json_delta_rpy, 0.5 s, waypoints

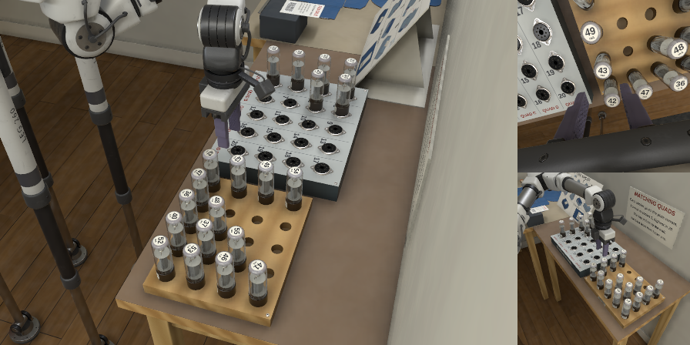R 585 -114 174, 1 1 -100, -9 -100 -1, 42. Base. Camera 879 -885 861, -21 69 -69, 96 28 -1

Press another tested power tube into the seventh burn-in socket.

{"arm": {"position": {"x": -46.2, "y": -117.5, "z": -33.7}, "rotation": {"roll": -0.8, "pitch": -0.2, "yaw": -1.4}}, "base": {"forward": 0.0, "left": -0.1, "turn_left": 0.0}}
